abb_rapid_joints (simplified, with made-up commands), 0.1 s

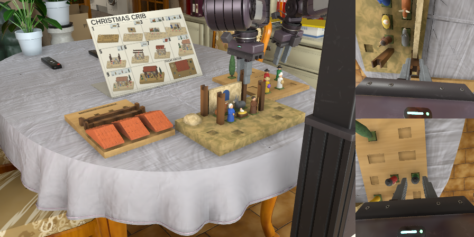R joints -9 -4 34 90 -25 -66 -9, 396 -387 863, 26 0 -97, -2 -100 0, 35. L joints -1 -4 -58 82 31 -83 116, 289 -86 881, 0 0 -100, 100 -1 0, 17. Torso joints 945. Base. Camera -487 718 1252, 74 -52 -42, -58 -81 -2
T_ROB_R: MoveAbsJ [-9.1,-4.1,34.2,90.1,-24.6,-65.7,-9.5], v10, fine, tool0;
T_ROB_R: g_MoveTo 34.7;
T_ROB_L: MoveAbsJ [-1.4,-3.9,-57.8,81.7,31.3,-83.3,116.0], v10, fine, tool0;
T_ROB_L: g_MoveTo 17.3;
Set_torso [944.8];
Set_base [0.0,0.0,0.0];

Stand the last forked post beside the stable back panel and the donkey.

T_ROB_L: MoveAbsJ [-1.9,-4.4,-57.1,80.4,30.9,-81.9,115.8], v60, fine, tool0;
T_ROB_L: g_MoveTo 0.3;
Set_base [-0.2,0.0,0.0];
